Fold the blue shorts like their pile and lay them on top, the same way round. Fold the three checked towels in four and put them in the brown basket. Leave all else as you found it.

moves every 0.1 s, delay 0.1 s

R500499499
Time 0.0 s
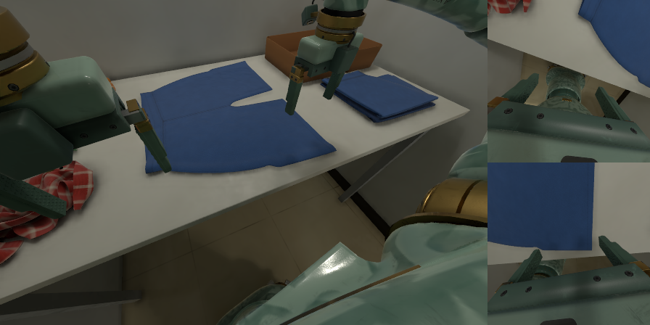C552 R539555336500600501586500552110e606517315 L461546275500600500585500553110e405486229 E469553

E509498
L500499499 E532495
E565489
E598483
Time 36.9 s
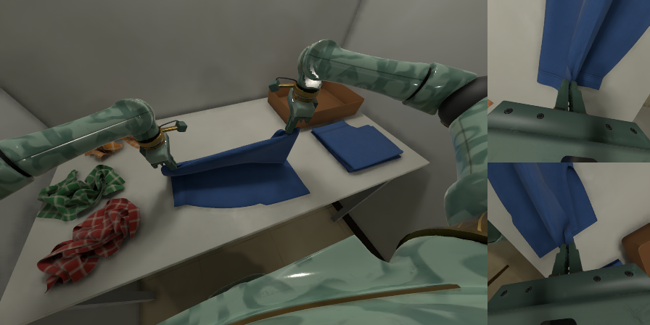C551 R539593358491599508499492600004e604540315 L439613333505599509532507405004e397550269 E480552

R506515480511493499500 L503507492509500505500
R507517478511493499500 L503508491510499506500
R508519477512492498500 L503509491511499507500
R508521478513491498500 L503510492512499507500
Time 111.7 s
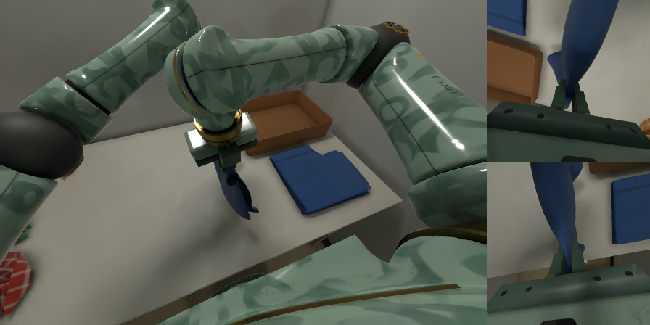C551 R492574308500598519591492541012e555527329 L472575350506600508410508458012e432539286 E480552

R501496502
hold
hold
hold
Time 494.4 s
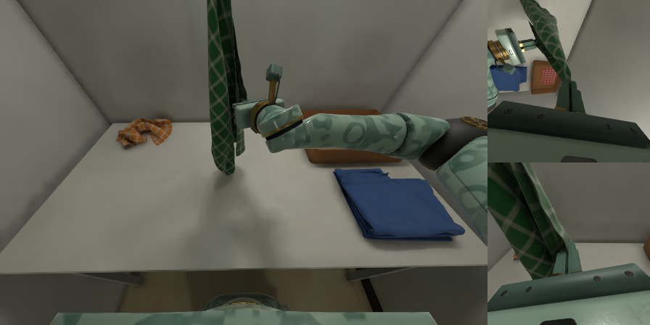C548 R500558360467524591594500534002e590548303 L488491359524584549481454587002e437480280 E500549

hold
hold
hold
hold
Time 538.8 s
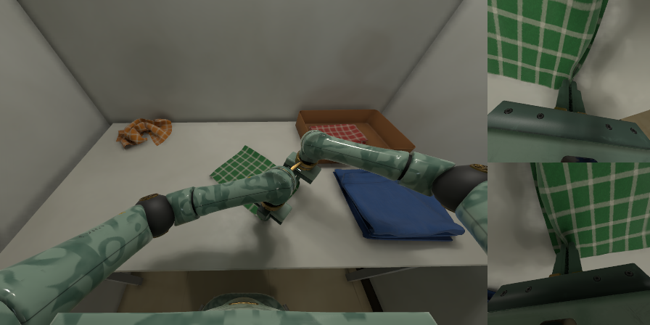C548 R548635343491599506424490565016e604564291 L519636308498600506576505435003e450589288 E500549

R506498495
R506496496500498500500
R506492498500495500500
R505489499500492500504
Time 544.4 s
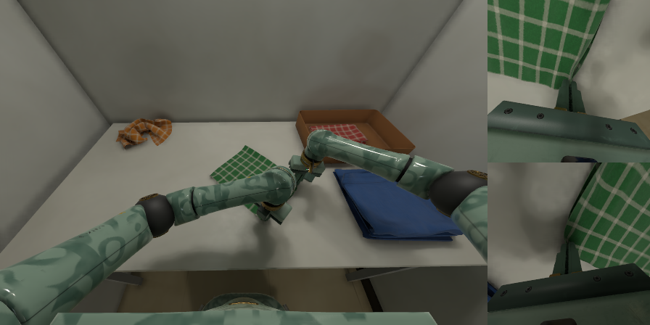C548 R553637345488599500401488510002e604567290 L519636308498600506576505435003e450589288 E500549

hold
hold
R500502500
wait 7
R498493500497504500500 L498493501
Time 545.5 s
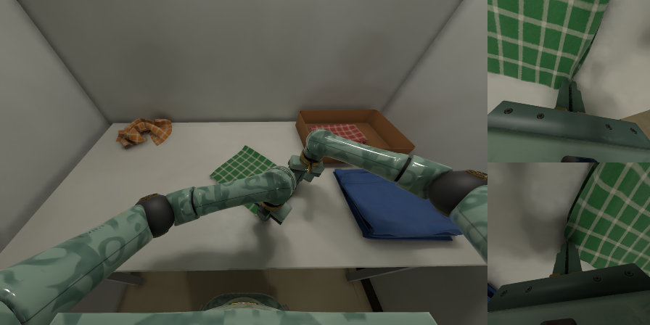C548 R552637345487599500401488510002e604567290 L519636308498600506576505435003e450589288 E500549

R496484502495508500500 L497486503
R495480504495510500500 L495484504
R494481505495511500500 L495484504
R493482506495512500500 L494485505
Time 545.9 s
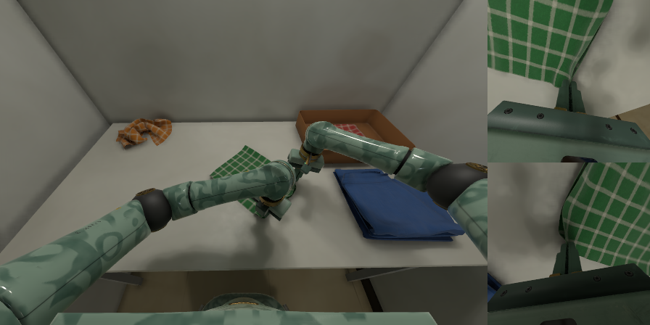C548 R550631346487599495403488522002e602564292 L517631309498600506576505435003e449587290 E500549

R493483507496513500500 L492484506
R491481508496513501500 L491482507500499501500
R490478509497513502500 L491479508501500501500e494487509
R488474510497514502500 L489475509503500502500e493484510
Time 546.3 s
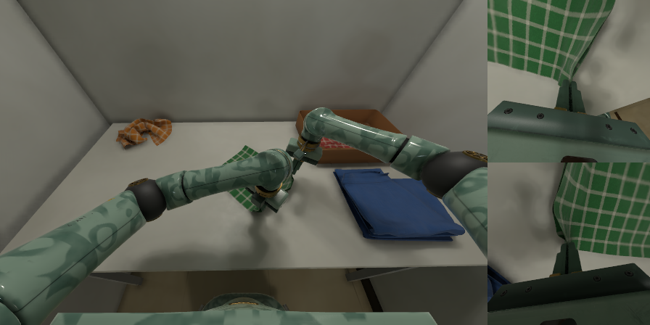C548 R547623349484598491409489540002e599560296 L514623312498600506576506436003e446582294 E500549

R486472512498514502500 L487472510503500503500
R485469513498515503500 L486468512503500503500
R484468513498515503500 L485468513503500503500
R484466514500512504500 L483466513504500503500
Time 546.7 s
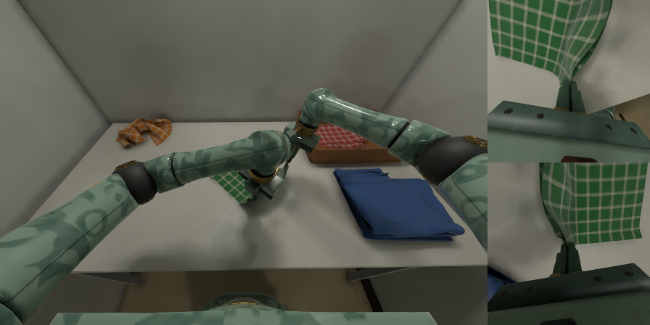C548 R541611354479597492420487559002e595555299 L509611317494599511576511436003e443573299 E500549

R483465514501509504500 L482465513504501504500e489469512
R482465514502506504500 L479465514503502504500e487468510
R481465514503504504500 L478465514503502504500e484460509
R481463514503504504500 L478464515504502504500e484459507
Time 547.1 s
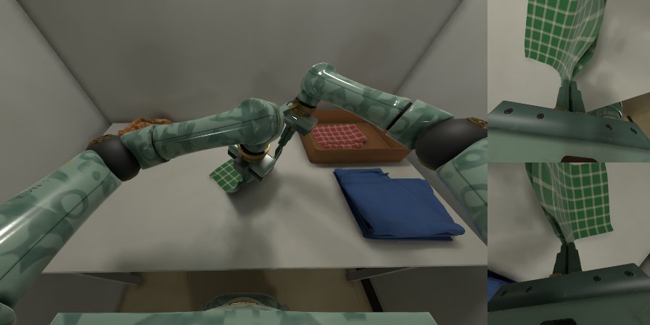C548 R533596360472596496429482568002e591548303 L500596323490598516574518435003e437559304 E500549

R483463512503504504500 L479463516504503504500
R487463512504504504500 L483463518503503505500
R492464512504505504500 L489464520504504505500e497463502
R498464512504508504500 L494464522505506504500
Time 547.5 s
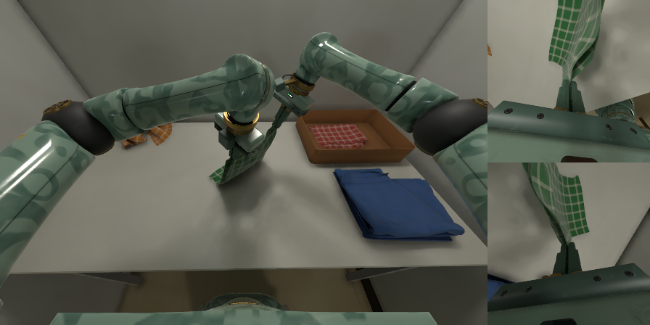C548 R527581366467594503434475571002e586541305 L492581330485596521570526433003e431543306 E500549

R503464512504511504500 L497464524505509503500e501473499
R508464512504513504500 L498465525505511503500e504477499
R511466511505512503500 L500466525505511503500
R513468510505511503500 L501467525505510503500e508483499
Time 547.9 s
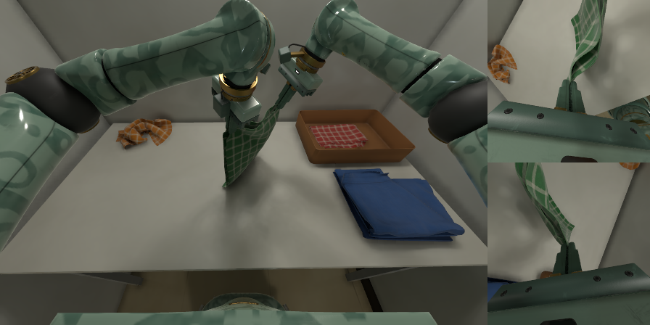C548 R529566371463592514449467579002e587534305 L491566340483594530559534427003e432531306 E500549

R514469508504511503500 L501469523504510503500e507482498
R515470506503510502500 L502471521504510502500e508489499
R514472504503509501500e508483494 L504472519504510501500e510497500
R515474504504508500500 L506474519504511501500
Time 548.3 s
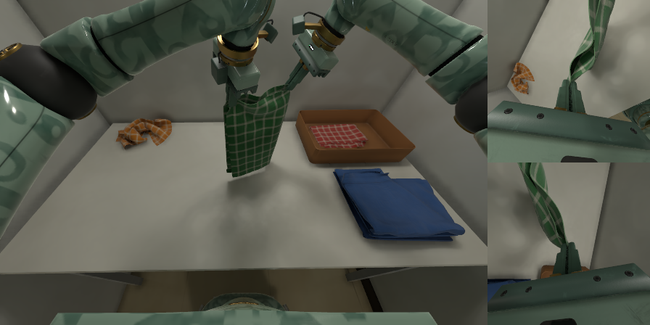C548 R534552374462589525462461584002e590528303 L491553350485592537547539421003e435525305 E500549

R516475503504507500500 L509476517504511500500
R517477501503507500500 L512478516504511500500
R518478501502506500500 L513479515504510499500
R518479501502506500500 L514480514503509499500
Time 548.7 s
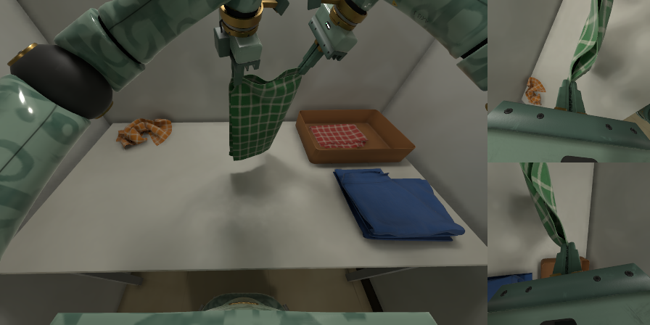C548 R542542376465588533472457586002e594522300 L495543358491590543533543416003e441524306 E500549

R517480501503506499500 L514480514503509499500
R518481500503506499500 L515481513503509500500
R517482499502505500500 L515483511503509500500
R511488499 L509489506
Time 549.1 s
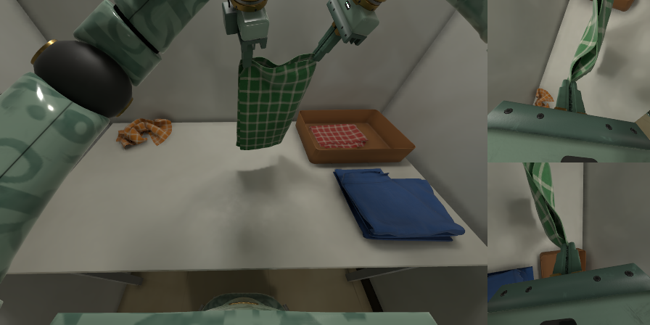C548 R549534376469587539479454586002e597518297 L501535364498589546522546414003e449523305 E500549

hold
hold
hold
L501499499
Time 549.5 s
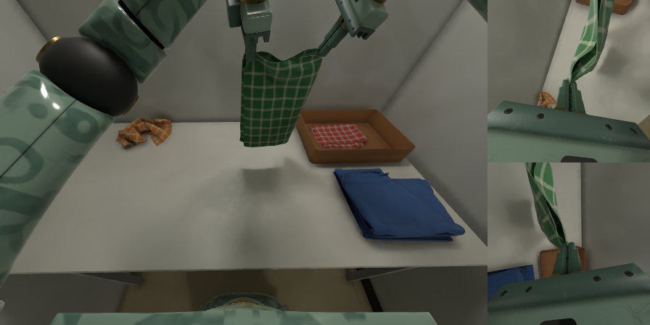C548 R551532376469586540480453586002e598517297 L503533365499588548520547414003e452522304 E500549

L501499499
hold
hold
hold
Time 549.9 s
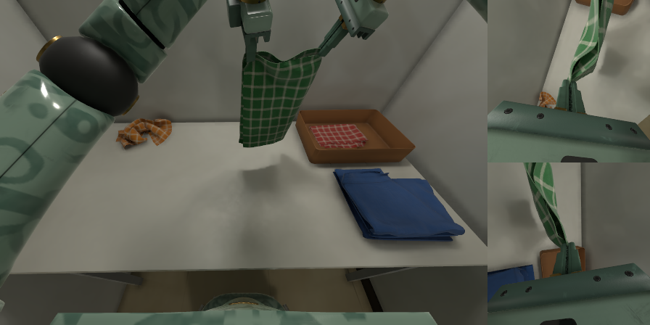C548 R551532376469586540480453586002e598517297 L503533365499588548520547414003e452522304 E500549

hold
hold
hold
hold
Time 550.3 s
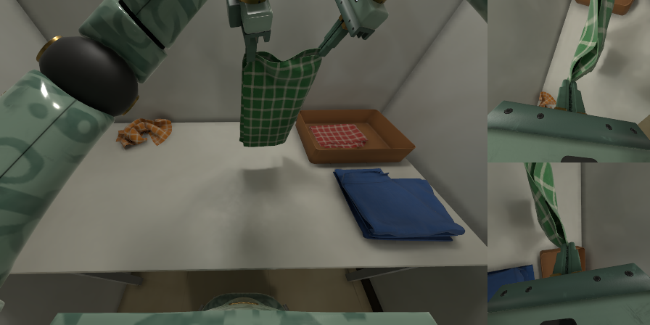C548 R551532376469586540480453586002e598517297 L503533365499588548520547414003e452522304 E500549

hold
B502498499
B504494497
L501500500500501500500 B507490496
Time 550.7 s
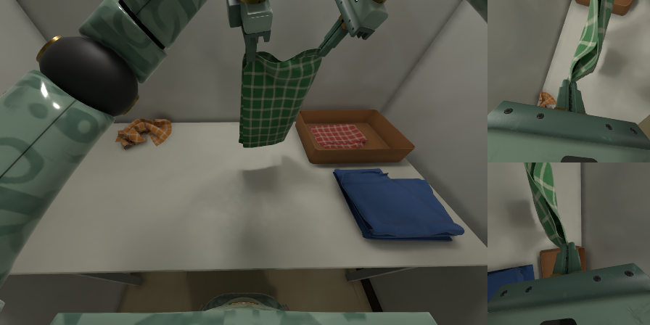C548 R551532376469586540480453586002e598517297 L503533365499588548520547414003e452522304 E500549

B509487494
B511483492
B513480491
B516477490
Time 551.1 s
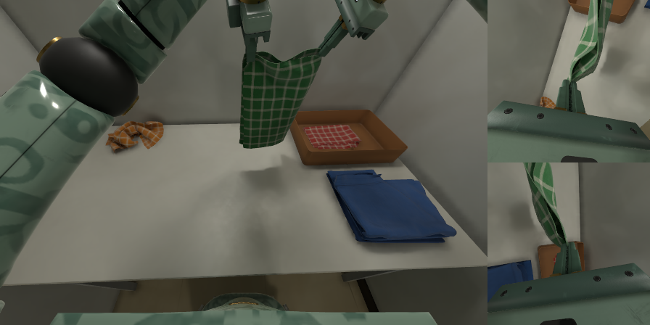C548 R551532376469587540480453586002e597517296 L503533365500588548520547414003e451523304 E500549

B518474488
B519472487
B520470487
B521469486
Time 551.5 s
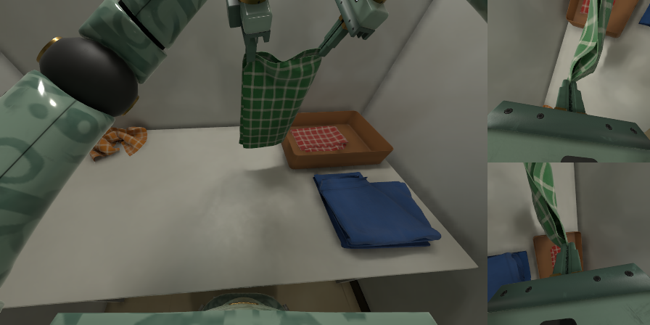C548 R551532376469586540480453586002e596517296 L503533365500588547520547414003e450523303 E500549

B522468485
B522467485
B523466485
B522467485
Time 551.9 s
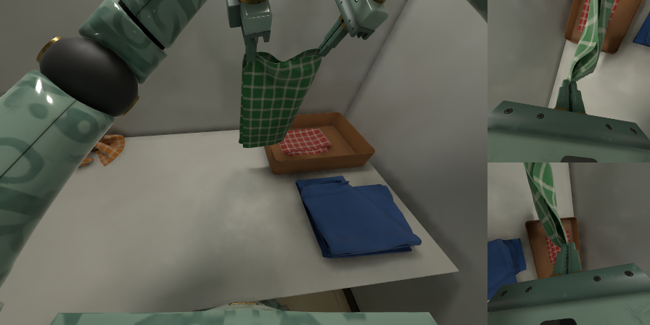C548 R551532376469586540480453586002e596517296 L503533365500588547520547414003e450522303 E500549

B522468485
B521469486
B520470487
B519472487
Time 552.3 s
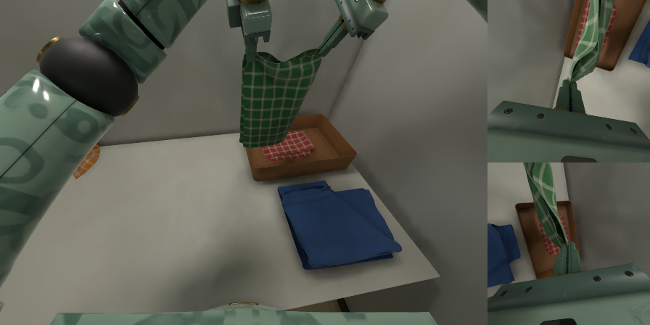C548 R551532376469586540480453586002e596517296 L503533365499588547520547414003e450522303 E500549

B518475488
B516477489
B514480491
B511483493
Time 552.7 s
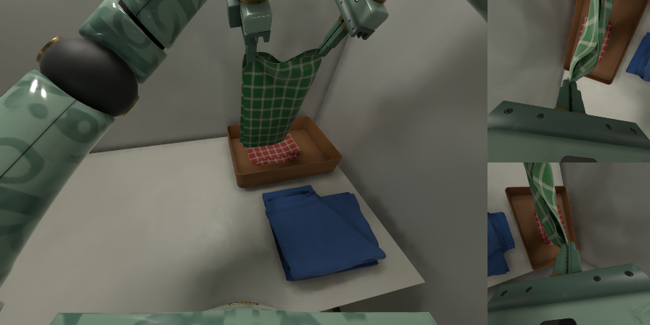C548 R551532376469586540480453586002e596517296 L503533365499588547520547414003e451522303 E500549

B509487494
B507490495
B504494497
hold
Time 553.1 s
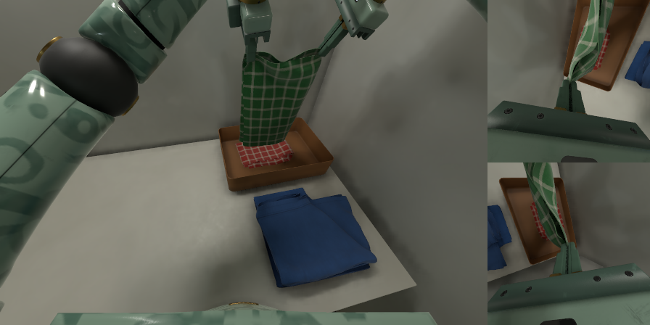C548 R551532376469586540480453586002e597517296 L503533365499588548520547414003e451522304 E500549

hold
hold
hold
hold
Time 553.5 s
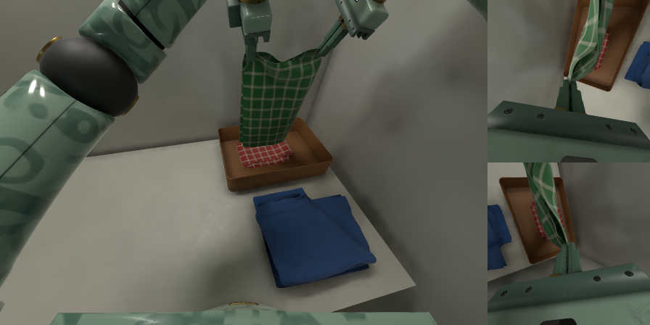C548 R551532376469586540480453586002e598517297 L503533365500588548520547414003e452523305 E500549

hold
hold
hold
hold
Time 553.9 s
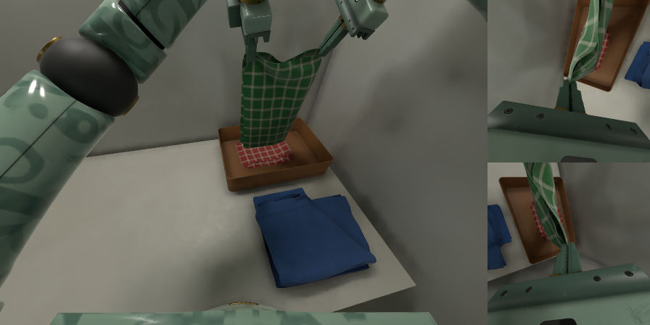C548 R551532376469586540480453586002e598517297 L503533365500588548520547414003e452523304 E500549

hold
hold
hold
hold
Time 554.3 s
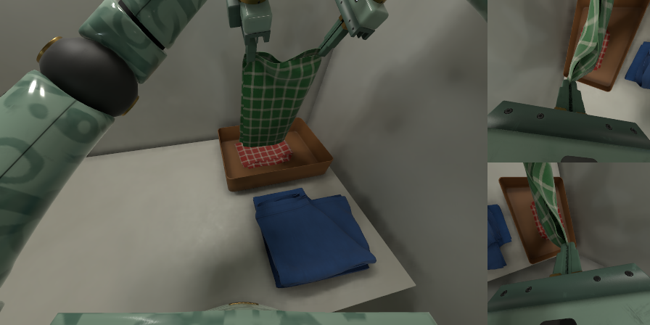C548 R551532376469586540480453586002e598517297 L503533365499588548520547414003e452523304 E500549

hold
hold
hold
hold
hold
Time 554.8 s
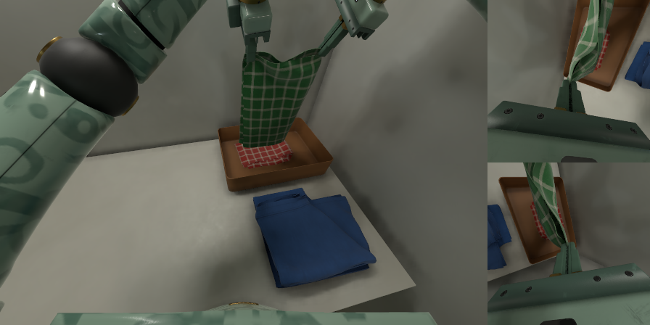C548 R551532376469586540480453586002e598517297 L503533365499588548520547414003e452523304 E500549

hold
hold
hold
R502505495 L501506495
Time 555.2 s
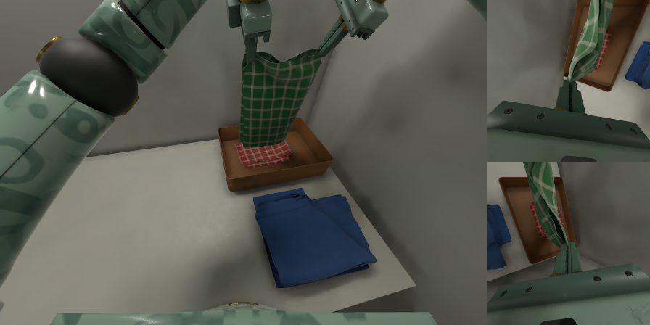C548 R551532376469586540480453586002e598517297 L503533365499588548520547414003e452523304 E500549

R503511491499500499500 L501513490499500500500
R504515490 L501516490498500500500
R503515491498501500500 L501515491
R503515493 L501516493498500499500
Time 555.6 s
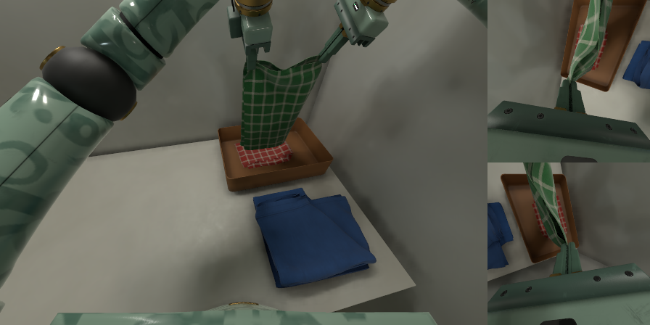C548 R552536374470587539480454586002e601519295 L503538362500588547520546413003e450525305 E500549

R503515494499500499500 L501517494
R502517496498500499500 L501519496498501500500
R502518497498501499500 L500519497
R501519499 L500519499499500500500
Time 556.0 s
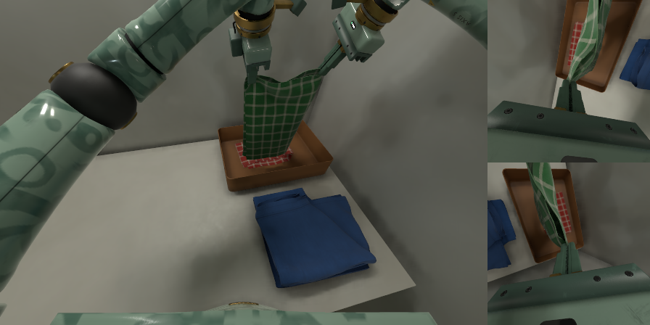C548 R553543371471588537480456588002e605523294 L504545360500589545520544412003e447530306 E500549

R500520502 L499520502
R498520507 L498521507
R497521512501500500500 L497521512501500500500
R496520517504500501500 L496520517504500500500
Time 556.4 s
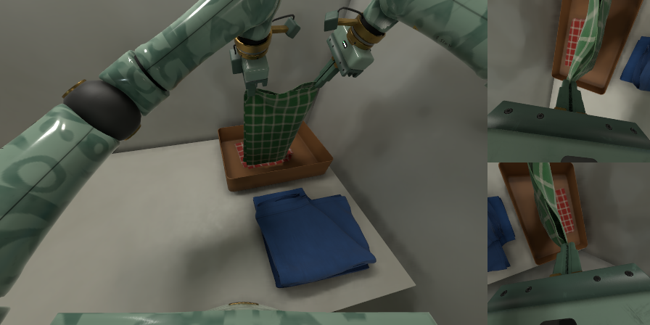C548 R554552373472589537480457588002e605527295 L503554361500590544520543412003e446536307 E500549

R495518520507500501500 L496518520507500501500
R495517521508500501500 L496516522508500501500
R495516522508500502500 L496515522508500501500
R495517522508500502500 L495517522508500502500
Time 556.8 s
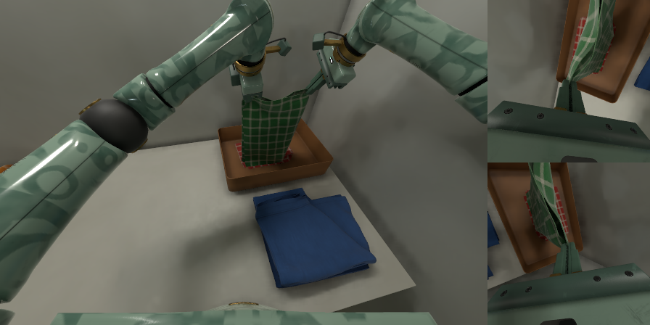C548 R552561381471585543481450585002e603533297 L502563370499586551519550415003e446543307 E500549

R496518521508500502500 L495518521508500502500
R495518520508500502500 L495519520508500501500
R495518519507501501500e494512502 L496518519507501501500
R496518518507501501500e494510503 L496518519507501501500
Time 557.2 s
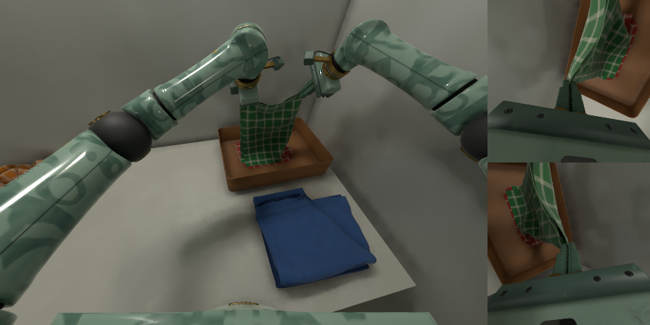C548 R549568390468579552482441579002e600540299 L499571379497580560518559421003e445549306 E500549

R496517518507500502500 L496517518507500501500
R496517517506500502500 L496517516506500501500
R496515516506500501500 L496516516505500501500
R496514515505500501500 L496515515505500501500
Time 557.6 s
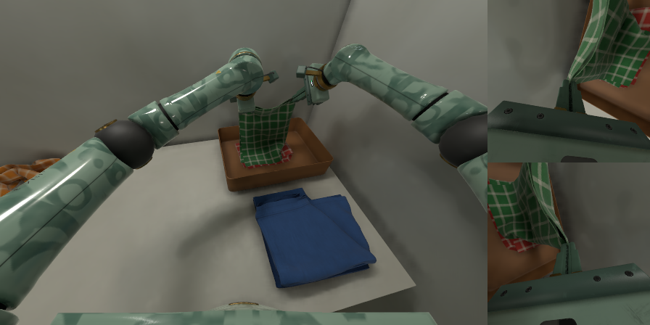C548 R548576398467574559484434573002e596545301 L498578387496574567516566427003e445552305 E500549

R497514514504500501500 L497514514505500501500
R497513513504501501500 L498513513504500501500
R497513512504501500500 L498512512504500500500
R498512512504500500500 L497511511504500500500
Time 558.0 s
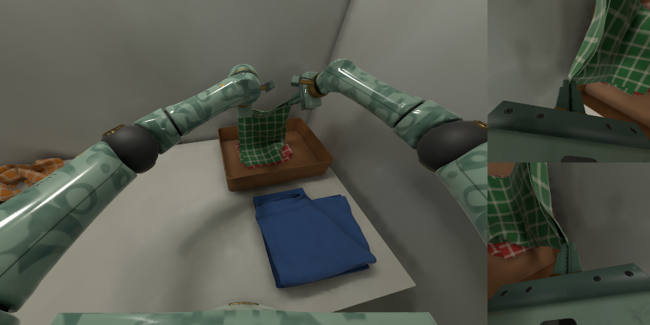C548 R546583404466569563485429569002e591549302 L496585393494570571515571431003e447554305 E500549

R498510511504500501500 L497511511504500501500
R498510510503500501500 L497511511503500501500
R498509509503500501500 L498509509503500500500
R498506506 L499505505
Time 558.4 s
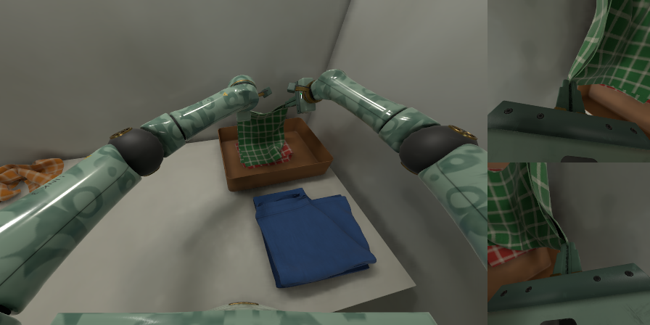C548 R545588410465566567485426566002e586552304 L495590399494567574514574435003e449556304 E500549

hold
hold
hold
hold
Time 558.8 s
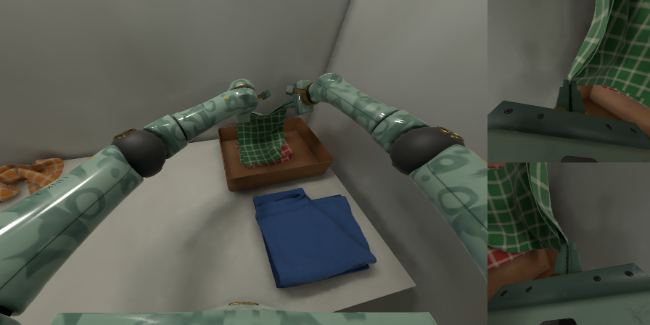C548 R545589411465565568486425564002e583553304 L495592400494565575514575436003e450556304 E500549

hold
R500494499 L500495499
R501489498500500499500 L500491498499500500500
R501485498499500499500 L500488498
R501484498498500499500 L500487497498500500500
